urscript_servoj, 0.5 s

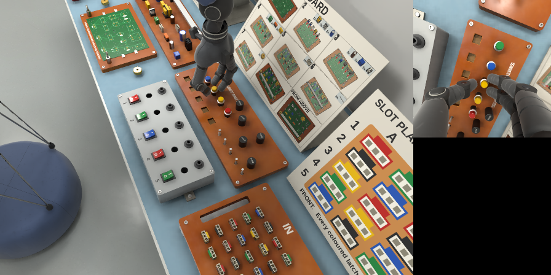R joints -43 137 22 100 -54 27 126, 758 -497 49, -1 0 -100, 99 16 0, 20, tips 0 -22 176, 15 20 178, -15 20 178. Torso joints 565. Base. Camera 393 -1055 779, 30 48 -83, 85 -52 1
servoj([-0.7419, 2.3903, 0.3907, 1.7495, -0.9471, 0.4700, 2.2050])
rq_move(222)
set_thumb([0.000, -0.022, 0.176])
set_index([0.015, 0.020, 0.178])
set_middle([-0.015, 0.020, 0.178])
set_torso([0.565])
set_base([0.000, 0.000, 0.0000])

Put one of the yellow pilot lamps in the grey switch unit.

servoj([-0.7507, 2.3829, 0.3915, 1.7531, -0.9354, 0.4552, 2.2083])
rq_move(225)
set_thumb([0.000, -0.020, 0.176])
set_index([0.015, 0.018, 0.178])
set_middle([-0.015, 0.018, 0.178])
set_base([0.000, 0.000, 0.0002])
